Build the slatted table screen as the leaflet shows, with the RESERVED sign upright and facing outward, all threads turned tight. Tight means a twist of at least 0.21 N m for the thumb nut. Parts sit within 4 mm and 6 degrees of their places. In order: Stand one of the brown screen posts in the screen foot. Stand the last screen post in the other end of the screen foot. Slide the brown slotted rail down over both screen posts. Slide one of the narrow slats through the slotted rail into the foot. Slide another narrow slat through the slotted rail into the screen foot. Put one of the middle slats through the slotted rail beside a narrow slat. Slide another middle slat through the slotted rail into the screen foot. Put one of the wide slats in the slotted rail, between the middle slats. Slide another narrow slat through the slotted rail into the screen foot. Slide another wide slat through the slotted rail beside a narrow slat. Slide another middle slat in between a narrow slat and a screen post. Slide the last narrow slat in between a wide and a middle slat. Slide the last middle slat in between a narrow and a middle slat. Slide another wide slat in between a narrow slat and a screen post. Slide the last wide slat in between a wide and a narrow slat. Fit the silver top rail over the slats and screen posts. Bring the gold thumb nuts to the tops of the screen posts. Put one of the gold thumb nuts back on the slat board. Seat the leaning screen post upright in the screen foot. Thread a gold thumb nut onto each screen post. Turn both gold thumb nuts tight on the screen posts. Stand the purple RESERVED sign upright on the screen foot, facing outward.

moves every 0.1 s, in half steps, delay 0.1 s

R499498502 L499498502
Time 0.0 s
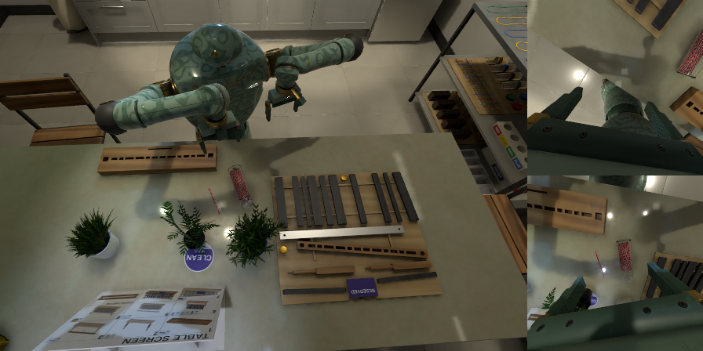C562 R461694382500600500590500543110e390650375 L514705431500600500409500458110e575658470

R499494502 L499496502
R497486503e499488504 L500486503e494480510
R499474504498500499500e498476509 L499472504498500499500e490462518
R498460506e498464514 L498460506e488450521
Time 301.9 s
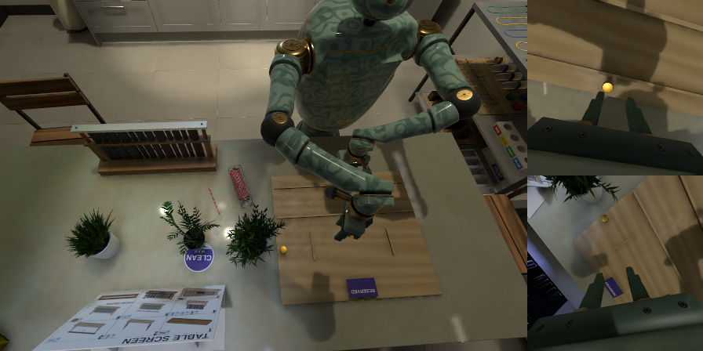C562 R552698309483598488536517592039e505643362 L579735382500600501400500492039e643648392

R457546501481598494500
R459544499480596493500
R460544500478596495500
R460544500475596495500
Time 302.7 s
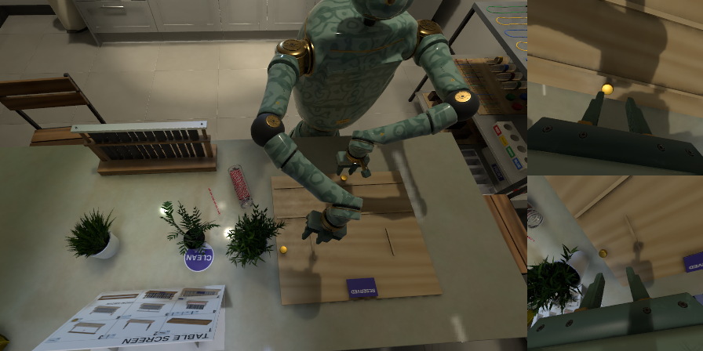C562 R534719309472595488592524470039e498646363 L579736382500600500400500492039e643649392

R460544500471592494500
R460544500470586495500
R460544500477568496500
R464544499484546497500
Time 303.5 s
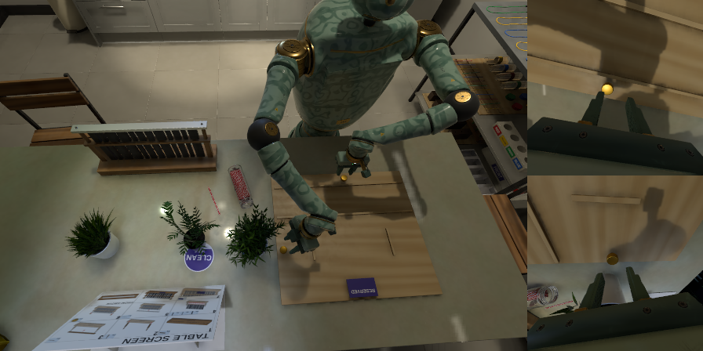C562 R520737308465593487533500406039e496652364 L579736382500600500400500492039e643649392

R500498500500500500500
R502498501
hold
hold
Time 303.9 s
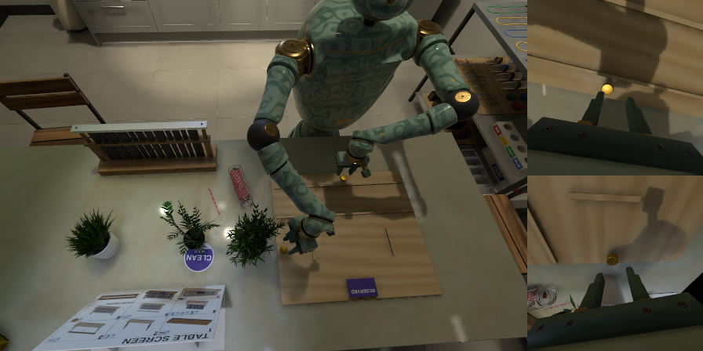C562 R520737308465593488533500406039e496653364 L579736382500600500400500492039e643649392

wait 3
R503500500 L502500501
hold
hold
R500498503
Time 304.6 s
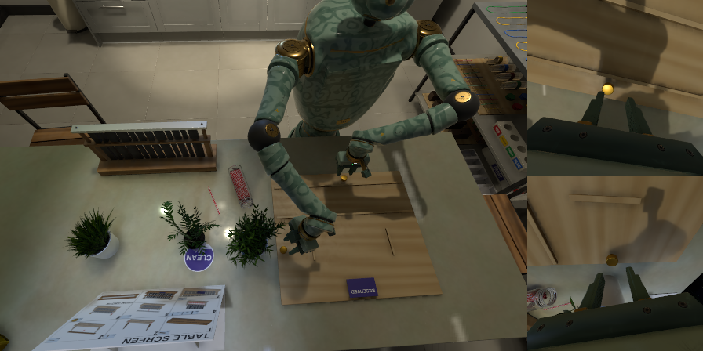C562 R520738308465593488533500406039e496653364 L579736382500600500400500492039e643649392

hold
R499500502 L502500501
R497508500 L506508502
R496520502 L509518505
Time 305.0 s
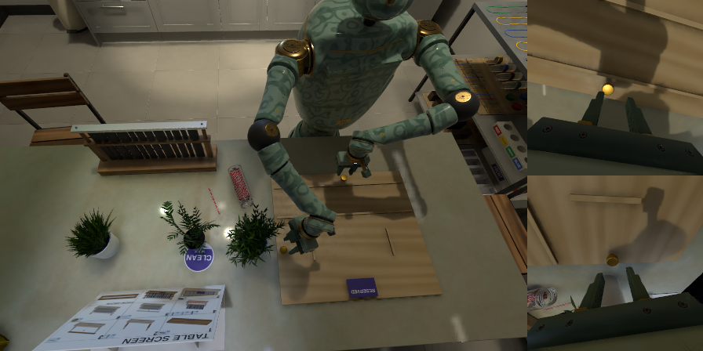C562 R520738308465593488533500406039e496653364 L579737382500600500400500492039e643649392

R493534505 L515530507
R490544505 L518538507
R490542502 L513536506
R488534498 L507532504
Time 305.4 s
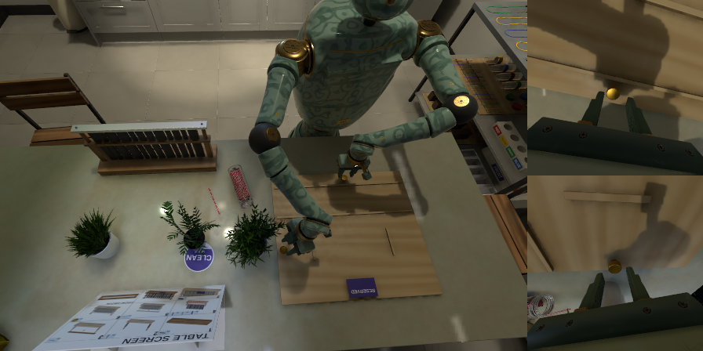C562 R519745309465593488533500406039e497657364 L583743383500600500400500492039e645653393

R487532497 L502530501
R487530497 L500528500
R491522498 L502522501
R494512498 L502512501
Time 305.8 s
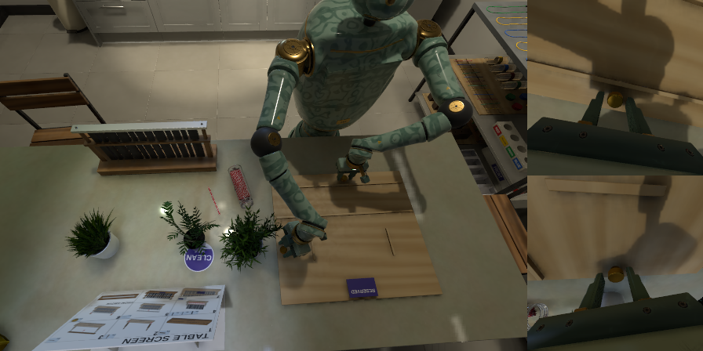C562 R516752308464593488533500406039e498661364 L583750383500600500400500492039e645658393

L499504502
R497502500
hold
R497500500500500500461 L500500500500500500461
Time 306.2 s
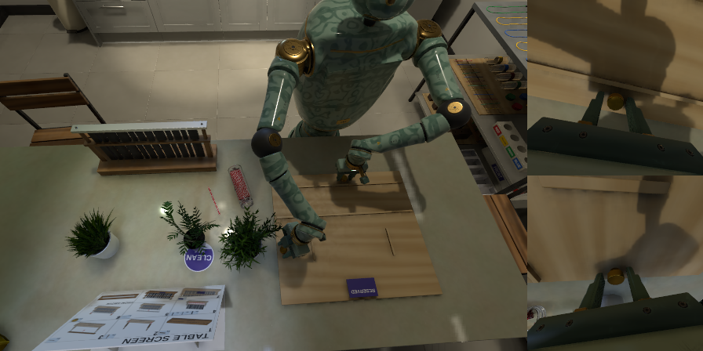C562 R516753308465593488533500406039e499663364 L583751383500600500400500492039e644659393

hold
hold
R500500500
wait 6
R504490501 L499488502
R512478505 L499474502
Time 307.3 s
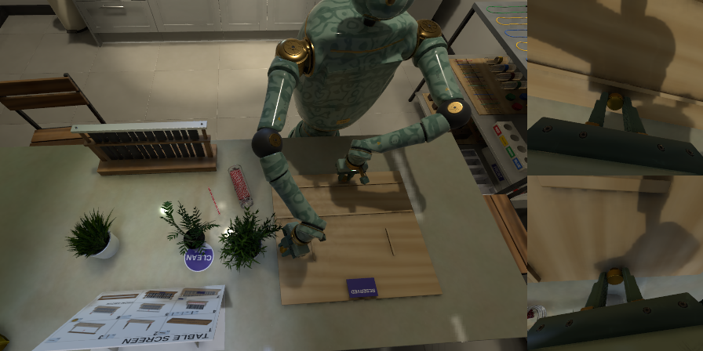C562 R516753308464593488533500406026e499663364 L583751383500600500400500492026e645659393

R525458508 L499448502
R533442510500498500500e502458494 L498426499
R538432511501496498500 L496404499500504500500
R536428510505490497500 L490388499500508500500
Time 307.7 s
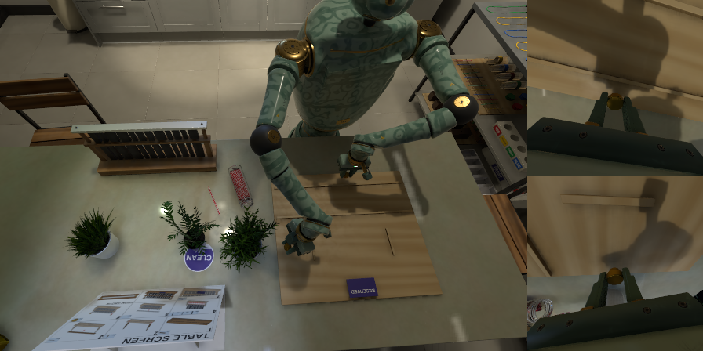C562 R520745309465593487534500406026e498657363 L583741383500600500400500492027e646652393

R523426507512470495500 L486380498500510500500e500424506
R512426502519448493500 L484374497501510498500e499422510
R500426500522428490500 L483370496501510498500e498420514
R494426498523416488500 L483372496501510498500e496424517
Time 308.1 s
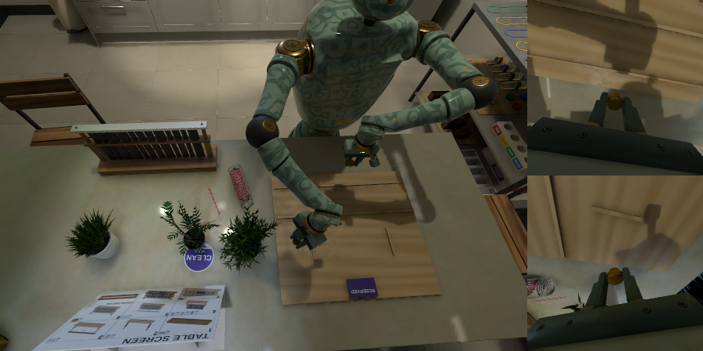C562 R526730310471595488553506416026e494648364 L580716383500600500400500499027e647635394

R493424496520410486500 L484372497501512498500e495426522
R493424496516408484500 L484378497500510500500e492434522
R493426496512408486500 L486400498500508500500
R493424496507408485500 L490428499500506500500
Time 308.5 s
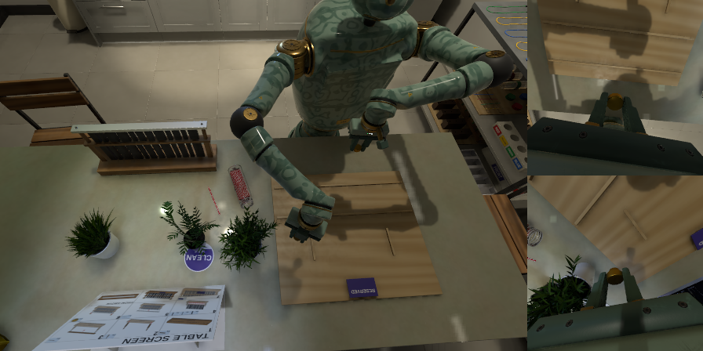C562 R524714310489599490594507466026e483644369 L577689382500600500400500507027e646619398

R493426496503406484500 L494462500
R493422496500406484500 L498484499
R493424496496408483500
R491424495490408484500
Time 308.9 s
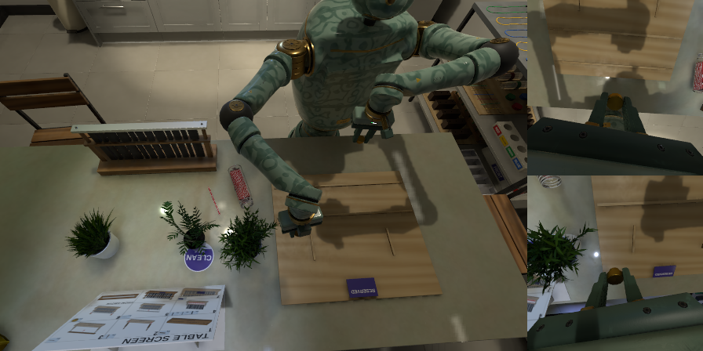C562 R523698309507599493594496534026e477643372 L575680382500600500400500509027e645614401

R485428493486408483500
R478432489481410482500
R470440485479412482500
R466448484477422483500
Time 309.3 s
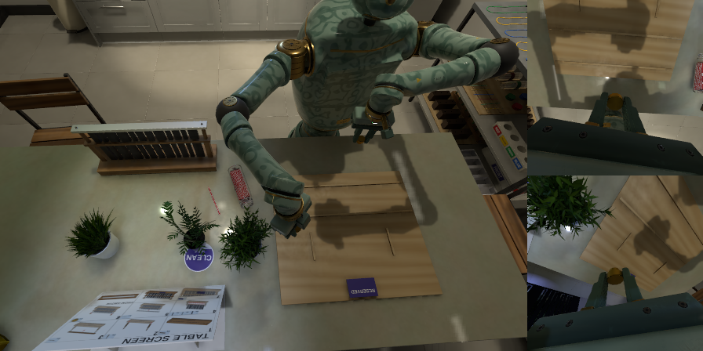C562 R520683307526596495551491586026e474642374 L576680382500600500400500509027e645614401

R472460490480440486500
R482474493486462491500
R491488498493482496500
hold
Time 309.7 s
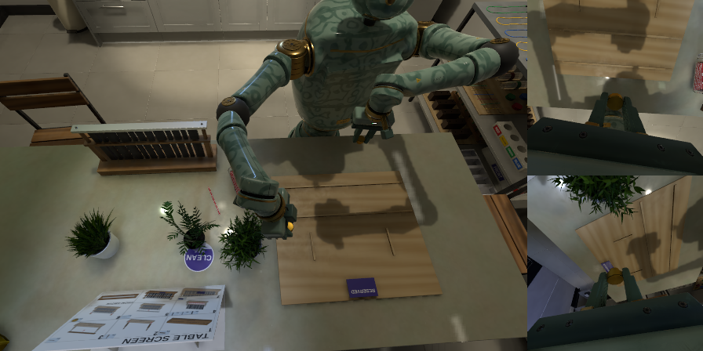C562 R514674304538593498508499600026e475642373 L576680382500600500400500509027e645614401

hold
hold
hold
B499496493
B496487479
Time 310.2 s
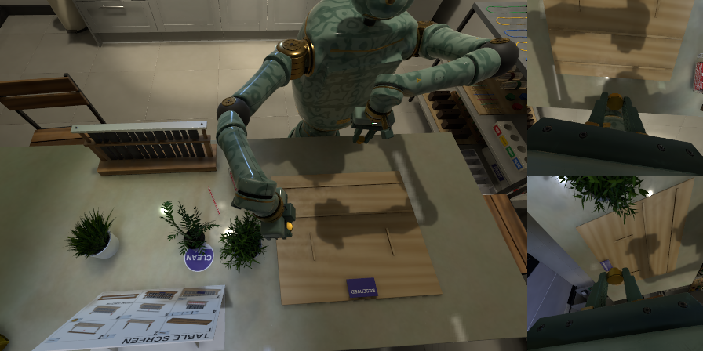C562 R514674304538592497505501600026e475642373 L576680382500600500400500509027e645614401

L495498503501502498500 B493478464
B490471451
B488465442
L499498502 B486461436
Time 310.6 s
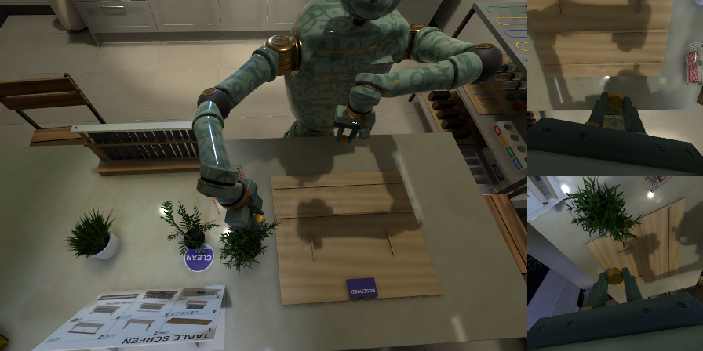C562 R488674311538592494515500599026e457642384 L558680382500600501402500520027e629614394

B485459432
B486460433
B487463439
B489469449
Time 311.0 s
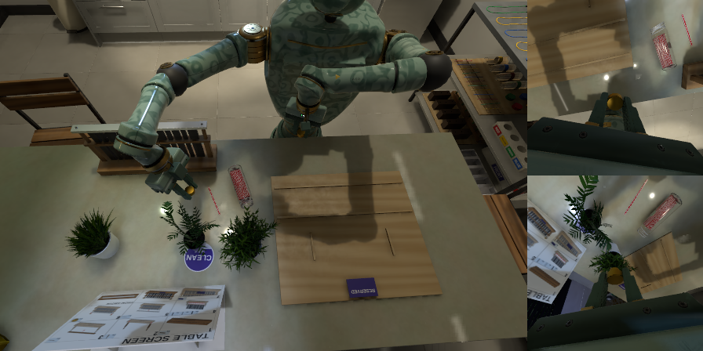C562 R441674332536592486534500594026e424642409 L522680389501600500408501538027e595614387

B492476461
B495484474
B499493488
B503495491
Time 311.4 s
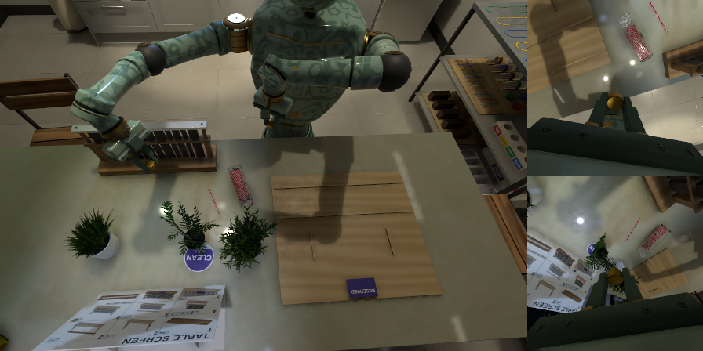C562 R414674350534592482545501589026e407642428 L502679396501600500413501549027e573614386

B507491482
B512485470
B516478459
B518473450
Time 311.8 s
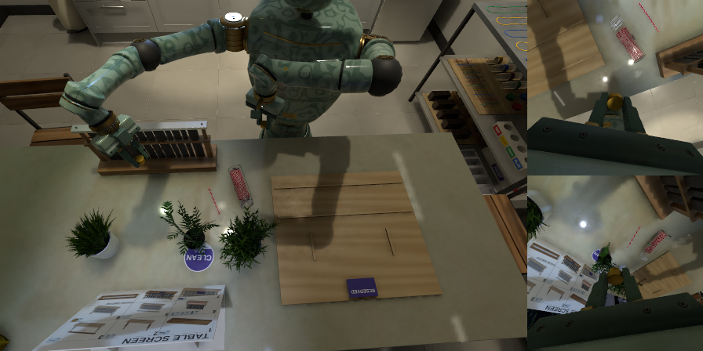C562 R404674354532593481550501587026e400642433 L494679396500600500416500554027e564614381

B520470444
B522469441
B522469441
R500498500 B521469443
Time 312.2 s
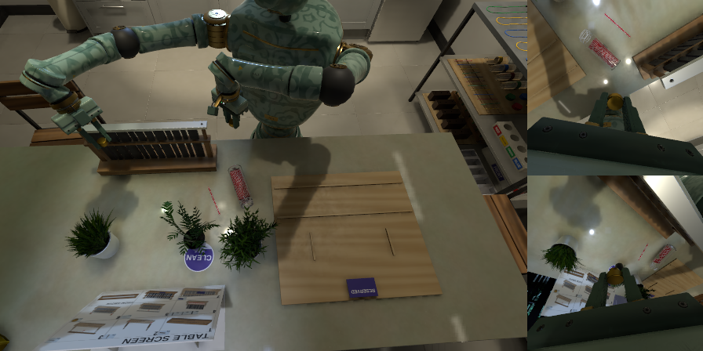C562 R370674371529592475563501578026e380642449 L466679397501600500426500567027e533614372

B520471447
B516476455
B513482465
B509488477
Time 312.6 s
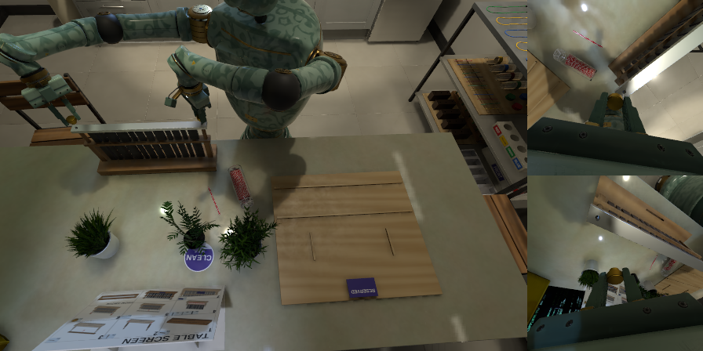C562 R341675392526592471574500567026e364642468 L440680403501600500437501577027e503614368

B504495490
hold
hold
hold
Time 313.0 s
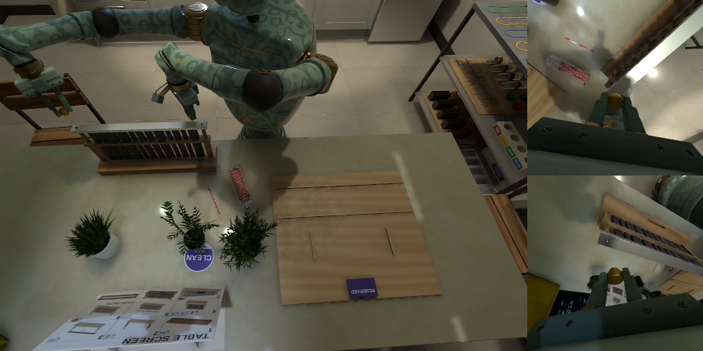C562 R335674398524592470577500564026e360642473 L434680405501600500440500580027e495614367

hold
hold
hold
R501510498 L501510498
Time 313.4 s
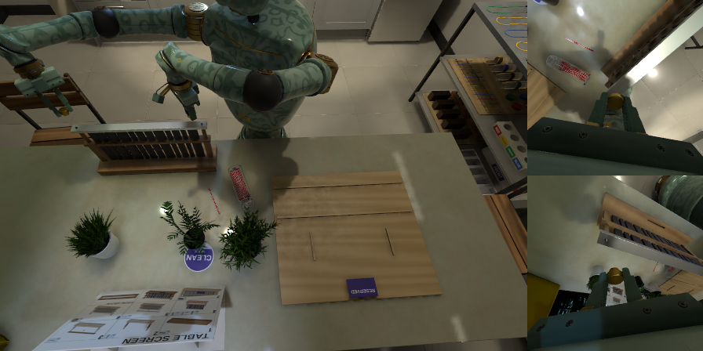C562 R335674398524592470577500564026e360642473 L434680405501600500440500580027e495614367

R501528496 L501522496500498500500
R500550494500498500500 L502532494
R499562492 L502532494500496503500
R500554494 L501522496
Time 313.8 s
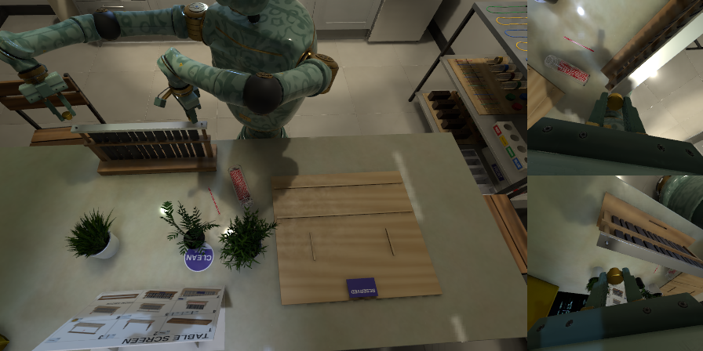C562 R335680397524592471577500564026e360645473 L434684404501600500439500579027e495617366

R500536497 L500510500
R500516500
hold
hold
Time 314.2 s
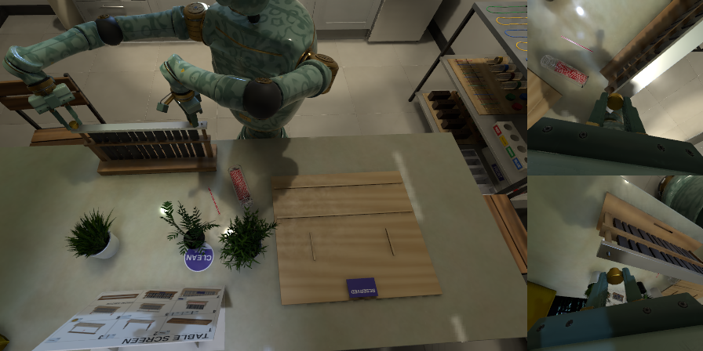C562 R335689396525592470576500565026e360649473 L434687404500600500438500579027e495619365

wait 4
R500498503
hold
hold
hold
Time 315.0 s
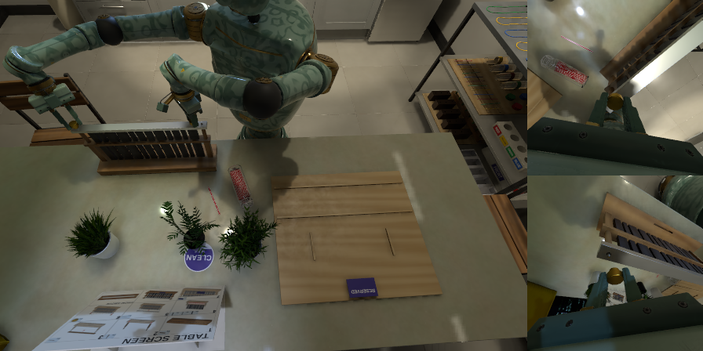C562 R335689396524592470576500564026e360649473 L434687404500600500438500579027e495619365

R497498503 L505498504
R494500508502500501500 L509498508
R487500512 L517500511
R482502519 L521500515
R483502517 L523500517
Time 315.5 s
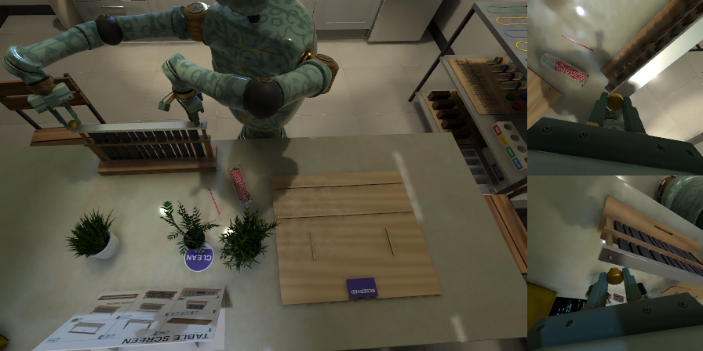C562 R333689397524593471577500564026e360649473 L436687405499600500438500579027e495618365

R487504512 L521500515
R493506505 L514502509
R499508502 L507504504
R500512500 L504510501
